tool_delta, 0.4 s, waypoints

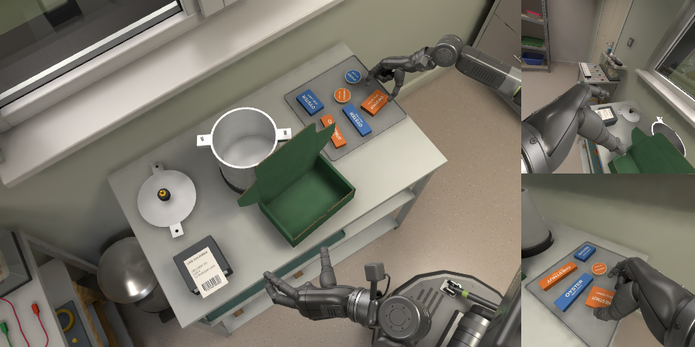R 234 1217 765, -39 83 -40, -71 0 70, 46, tips 15 5 125, 16 87 125, 6 44 74, -10 40 66, -21 39 59. L -20 882 175, -38 56 74, 90 3 44, 96, tips 15 12 123, 24 -105 124, 6 -106 125, -10 -40 67, -21 -39 59. Base. Camera 1294, -9 92 38, 99 10 0

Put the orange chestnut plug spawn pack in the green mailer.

R491499519500500500499t500501500i500501500m500500501r500500500l500500500 L500500500t500500500i500500500m500500500r500500500l500500500 B500500500
